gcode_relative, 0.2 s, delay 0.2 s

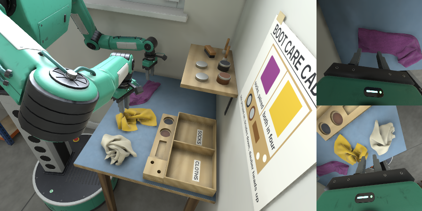R 410 -135 195, 0 -1 -100, -50 -86 1, 22. L 483 315 73, 4 -3 -100, -41 -91 1, 48. Base. Camera 547 -704 731, 1 75 -66, 100 5 7

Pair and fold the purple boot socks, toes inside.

T2 G91 G1 X4.7 Y7.2 Z-2.7 A0.1 B0.1 C1.2 S47.6
